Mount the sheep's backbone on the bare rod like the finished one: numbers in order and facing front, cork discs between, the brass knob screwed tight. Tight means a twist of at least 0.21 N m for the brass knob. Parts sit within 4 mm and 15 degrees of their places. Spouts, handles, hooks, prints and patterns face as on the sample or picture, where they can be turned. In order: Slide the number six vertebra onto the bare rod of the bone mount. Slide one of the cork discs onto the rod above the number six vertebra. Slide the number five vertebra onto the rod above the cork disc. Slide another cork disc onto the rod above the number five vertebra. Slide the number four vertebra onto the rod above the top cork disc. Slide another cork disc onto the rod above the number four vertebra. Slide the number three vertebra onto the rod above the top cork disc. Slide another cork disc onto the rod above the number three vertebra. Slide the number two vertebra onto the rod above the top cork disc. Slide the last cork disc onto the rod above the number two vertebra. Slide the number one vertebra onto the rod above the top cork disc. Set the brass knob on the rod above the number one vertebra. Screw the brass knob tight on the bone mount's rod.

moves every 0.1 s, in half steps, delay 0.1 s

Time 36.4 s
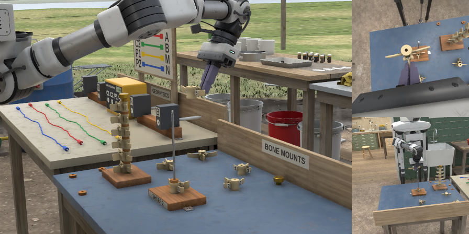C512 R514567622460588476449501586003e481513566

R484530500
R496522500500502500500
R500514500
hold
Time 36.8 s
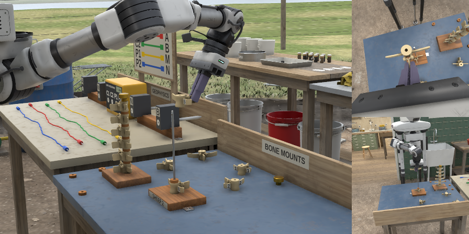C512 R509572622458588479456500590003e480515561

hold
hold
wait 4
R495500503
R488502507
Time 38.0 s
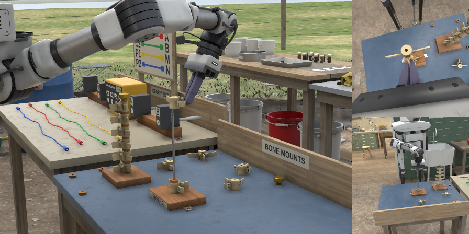C512 R504574624458588479456501590003e480515560

hold
R498502501
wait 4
R502502499
R500504500e498494501
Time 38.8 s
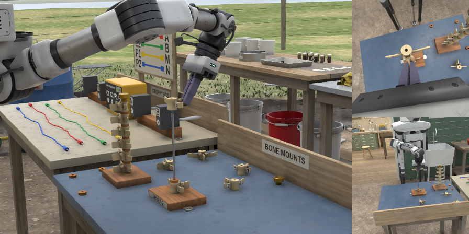C512 R503574625457588480457500590003e480515560

R500506500
R500508500
R500510500
R500510500
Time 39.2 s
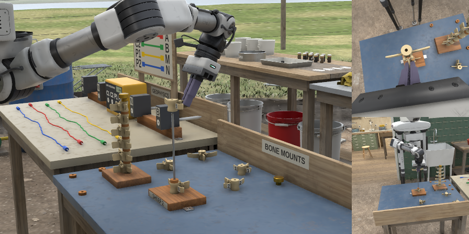C512 R503576625457588480457500590003e480515560

R500510500
R500508500
R500506500
hold
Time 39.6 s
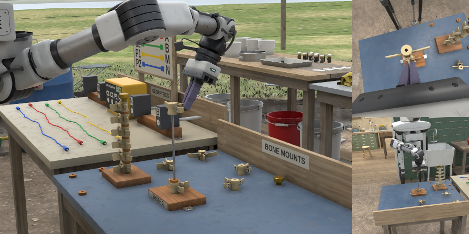C512 R503578625457588480457500590003e481516560

hold
hold
R500512500
R500526500
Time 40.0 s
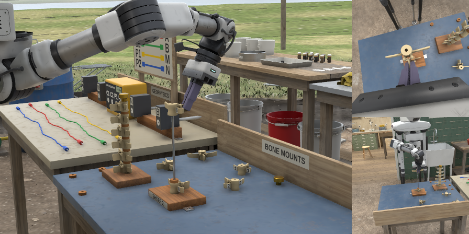C512 R503578625457588480457500590003e481516560

R500548500
R500566500e509526500
R500578500
R500582500
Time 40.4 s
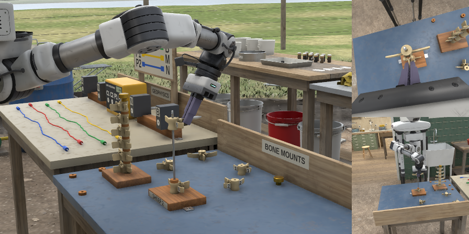C512 R503590625457588479457500590003e482521560

R500586500
R500586500e509538504
R500584500
R500580500
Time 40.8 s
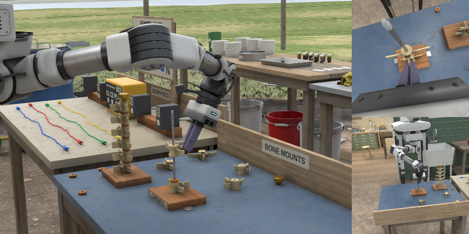C512 R503608625457588480457500590003e485530561

R500568500
R502552499
R502530499
R500514500501500497521
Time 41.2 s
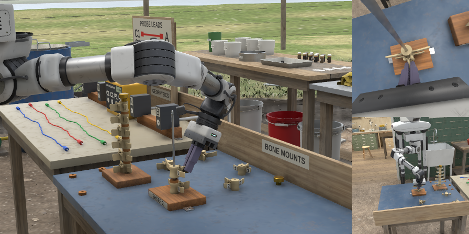C512 R503622625457588480457500590003e487539562

hold
R500500500500500500500
hold
hold
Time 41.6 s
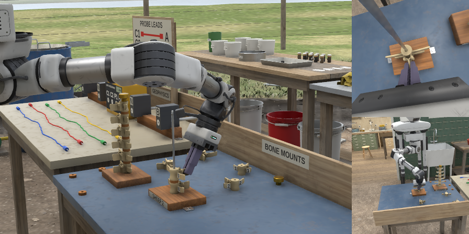C512 R503622625458588480457500590011e487540562

hold
hold
R500500500
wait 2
R506492503e500492504
R513480507e501486511
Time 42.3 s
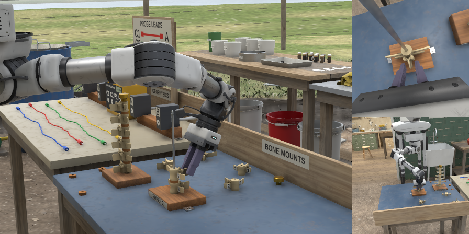C512 R503622625458588480457500590024e487540562

R525462509e501482515
R539452504500502500500e502484517
R550458480499508503500e500490504
R556470452498514505516e498494492
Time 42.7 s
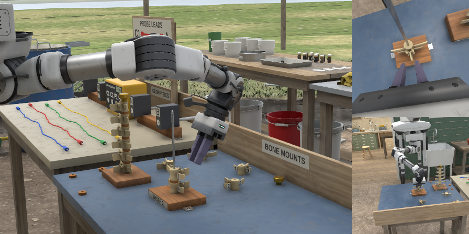C512 R510614626457588480458500591024e487537565

R563478430497518506500e498504483
R561482422496522509500e497510481
R542486421496524509500e495508473
R515490422498526508500e488498456
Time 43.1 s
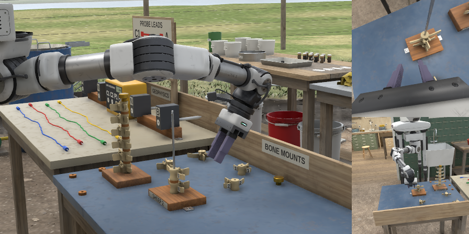C512 R522609611449585485472500596040e487537562

R473494433498528510500e479492434
R439498444497528511500e467488418
R412500459498526510500e459484411
R395502470498524510500e453484412
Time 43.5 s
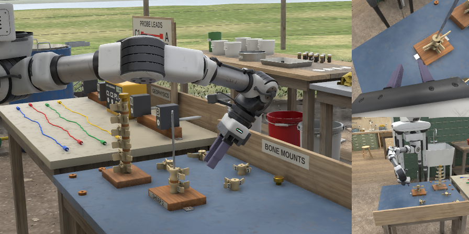C512 R515608597441581495492500600040e482536548

R388504476501524511500e448484415
R389504480501524511500e447488422
R390506484500524509500e443488428
R387508492501524511500e442490434
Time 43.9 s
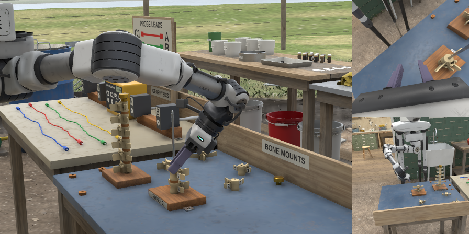C512 R491609592436577506510500600040e471532530

R387510506501524511500e447496444
R391510522503524510500e456504456
R398512543503526510500e466506466
R405514560504526512500e483516482
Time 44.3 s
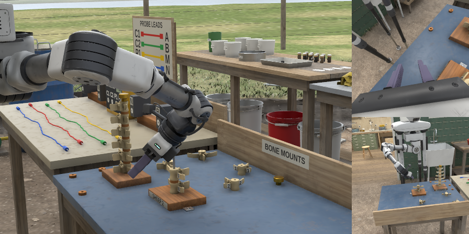C512 R468611595433572519527500596040e459531518

R413516576504524512500e498522492
R423516584505524509500e509526504
R427516589504524507500e517530511
R427516589505524509500e524528515
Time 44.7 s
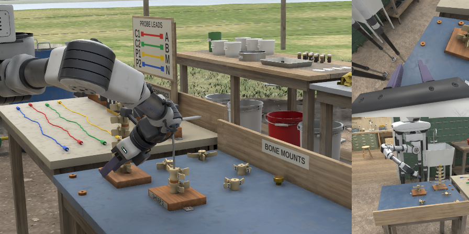C512 R450615611433566533545500590040e458535516

R428516591506524508500
R429518588506522506500
R436524580506520506500
R446532569505518504500
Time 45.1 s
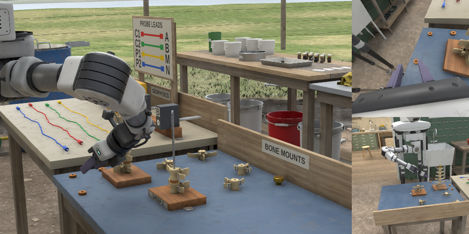C512 R435618630436561546559500581040e464541521

R464540547504512503500e531532538
R479544525503506501500e523526526
R494534510
R499520503
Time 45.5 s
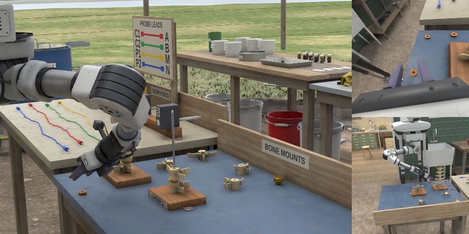C512 R428627639438559552565500576040e471549528

R500510500500500500500
hold
hold
hold
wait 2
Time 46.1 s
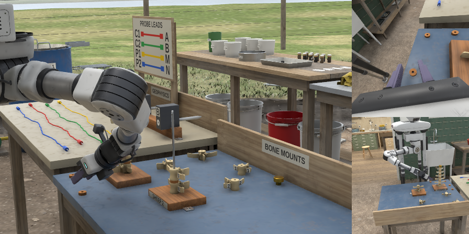C512 R428628639438559553565500576040e471550529

hold
R500506500
R500512500
R500524500
R500534500
R500534500
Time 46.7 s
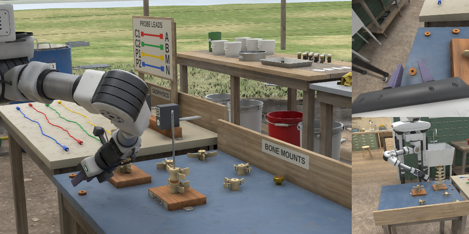C512 R428631639438559553565500576040e471552529

R500526500
R500516500
R500508500
R500504500
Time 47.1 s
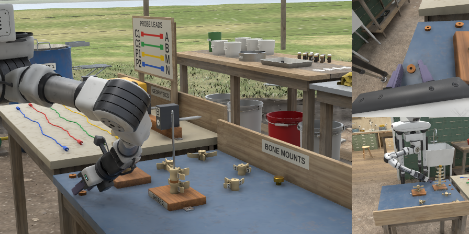C512 R428637639438559553565500576040e472557530

hold
hold
R500500500500500500460
hold
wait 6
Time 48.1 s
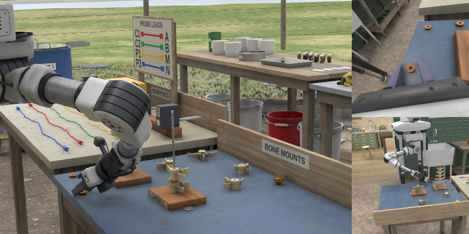C512 R428637639438559553565500576040e472557530

hold
hold
hold
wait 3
R500488500
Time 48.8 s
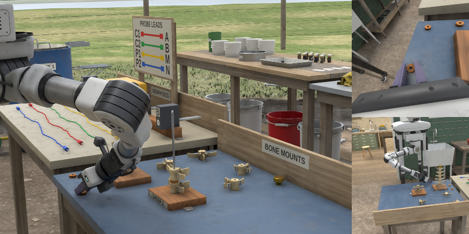C512 R428637639438559553565500576021e472557530

R502474499500502500500
R510446497500504500500
R520422496500508500500
R538410491500516500500e463434456
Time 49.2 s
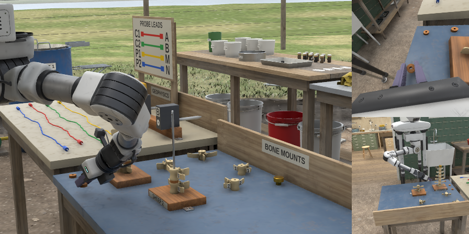C512 R429629639440559554566500575021e471553528

R554408487501524502500e447436444
R565408486501526502500
R569408486501528502500
R568410484500528500500
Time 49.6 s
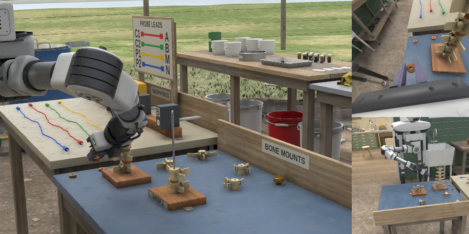C512 R441609636449559563578500562021e461539518

R568408484502530499500e433470459
R569408486503530501500e437492459
R569408486501528502500e446508463
R574410485501528502500e456500473
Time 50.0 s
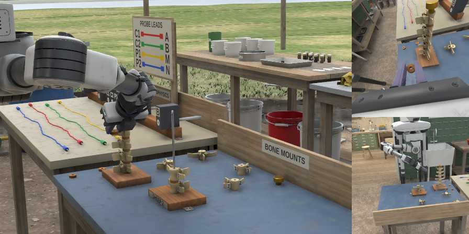C512 R456590632464559572590500544021e447532509

R577414484502530499500e462504480
R584420483502532499500e472504486
R589432480500532500500e483508489
R595454479500530500500e496506497
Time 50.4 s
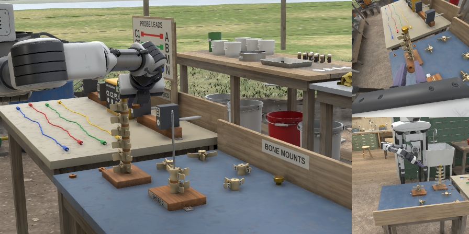C512 R473572628481559578597500524021e438532504

R598476479500528500500e500494500
R585500482502522499500e504494503
R565518486502516499500e505500502
R538528491500510500500e508510502
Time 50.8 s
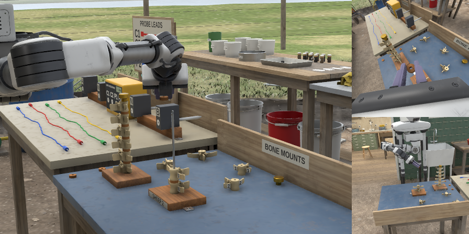C512 R491569623495559581600500506021e439532504

R517528498e504508498
R504522500500502500500e502506499
R500512500e499504498
Re500502500
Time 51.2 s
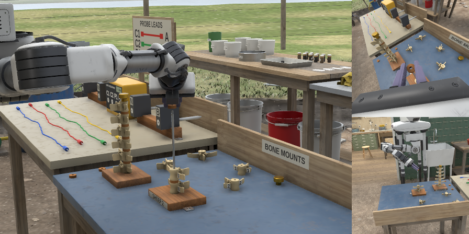C512 R495574623498558581600500503021e440534504

R500502500
hold
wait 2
R500504500
R500510500
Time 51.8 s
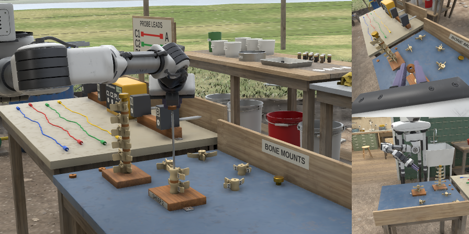C512 R495574623498558581600500503021e440534504

R500512500
R500512500
R500510500
R500510500
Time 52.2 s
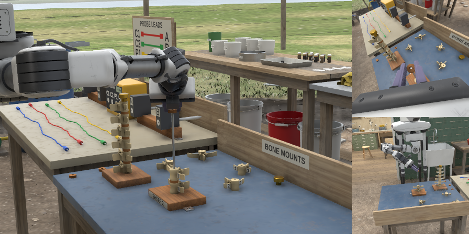C512 R495577623498558581600500503021e440535504

R500508500
hold
hold
R500512500
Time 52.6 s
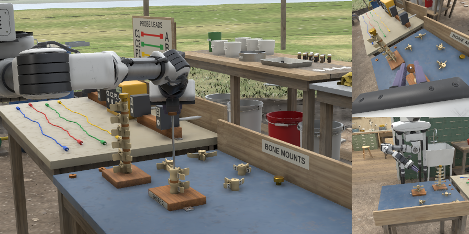C512 R495578623498558581600500503021e440536504

R500528500
R500550500
R500570500
R500582500
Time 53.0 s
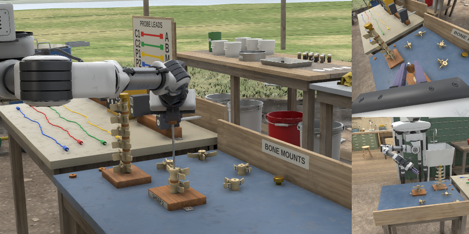C512 R495586623498558581600500503021e441539504

R500586500e507536501
R499588498e511534503
R500584500
R500572500
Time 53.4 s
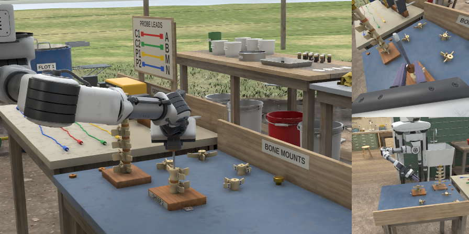C512 R495604623498558581600500503021e443548504

R499556498
R499534498
R500516500500500500520
hold
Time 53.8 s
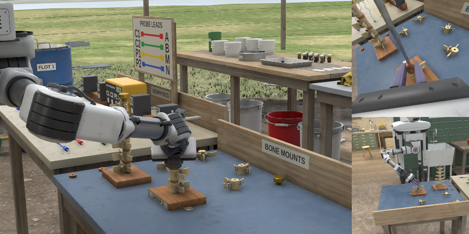C512 R495615623498558581600500502021e444555505

hold
hold
hold
hold
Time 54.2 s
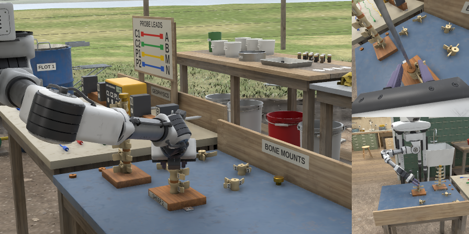C512 R495615623498558581600500503041e444556505

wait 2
R500494491
R500484479
R505470459
R513462443497500499500
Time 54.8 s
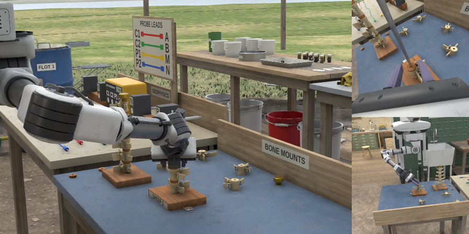C512 R495613621498558581600500503041e442555504

R537466433496500500500
R561474431494500501484e500486500
R578480433491498500500e517482507
R584484441490498498500e534484516
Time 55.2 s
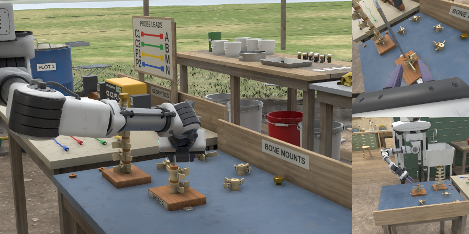C512 R502606607498561579600500502041e437552502

R582488463490498498500e544488524
R577492491488498499500e558484532
R566498530488498499500e569476545
R554504567488498499500
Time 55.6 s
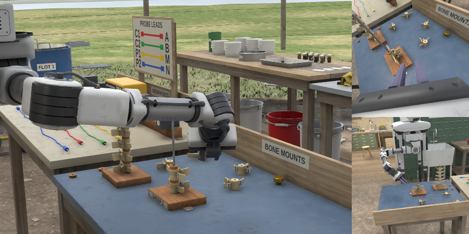C512 R520603599497567575600500504025e446549507

R537506591490500498500
R525506602490500498500
R517508609490500498500
R514510611490498498500e566476576
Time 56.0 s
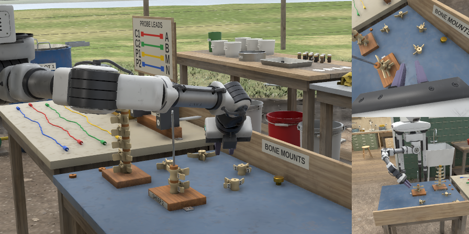C512 R529604616496572569600500506025e462545519

R508512609490498498500e560476579
R503514607492500498500e555480582
R496516607492500498500e546478582
R491514607492498498500
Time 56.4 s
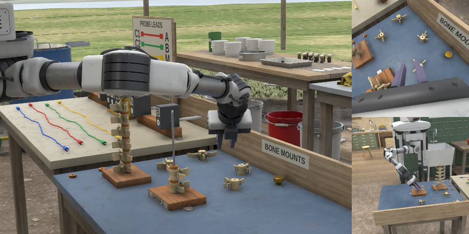C512 R531607640495577564600500507025e476541536

R487514607491498500500
R481516605491500500500
R479518604492500498500e529482596
R477518605492498498500
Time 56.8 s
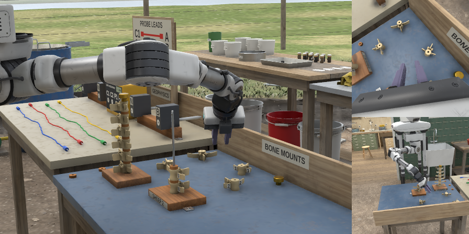C512 R528611663495581558600501508025e485538555

R477516605492498498500
R477518605490500498500
R476518604490500498500e506498608
R476518604493498499500e499502609
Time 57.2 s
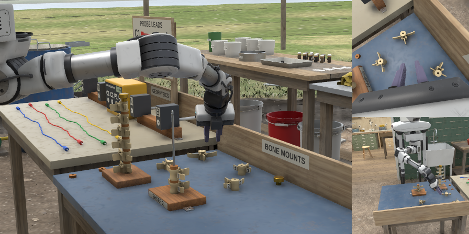C512 R524615686495585553600500509025e489537577

R480524594493498499500e493512601
R482534580495500498500
R487542552496500497500
R494542528497500499500
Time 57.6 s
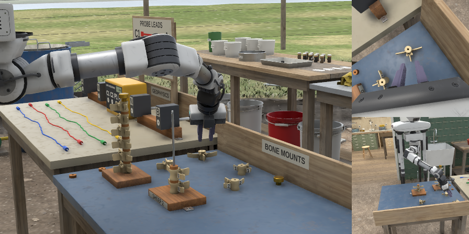C512 R519620706494588548599501510025e488540599

R500532509
R499520503
R500508500
hold
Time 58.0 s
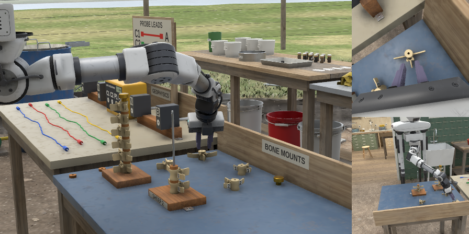C512 R518627710495588547599500510025e488544604

hold
hold
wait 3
Re498490505
Re494472510
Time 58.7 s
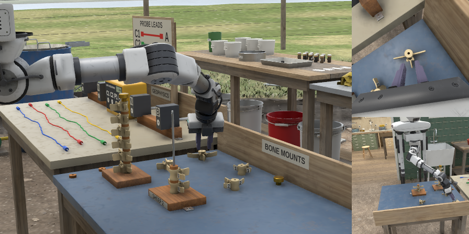C512 R518627710495588547599500510025e488545604

Re492464520
Re489460522
Re490468519
Re491478514
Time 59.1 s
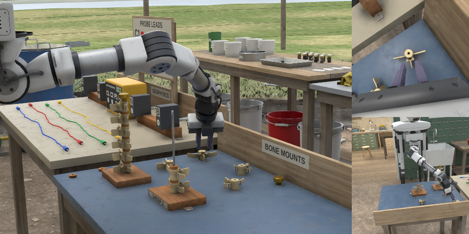C512 R518627710495588547599500510025e486538608

hold
hold
hold
R500506500
R500516500e503518494
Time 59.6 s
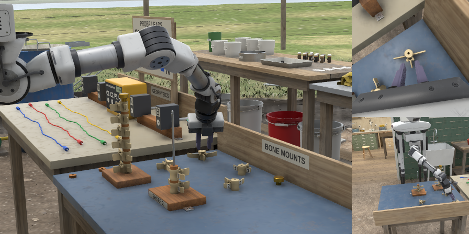C512 R518627710495588547599500510025e485535609

R500528500500498500500e505532493
R502538499500496500500e506544494
R502538499e503540494
R499530498e504532498
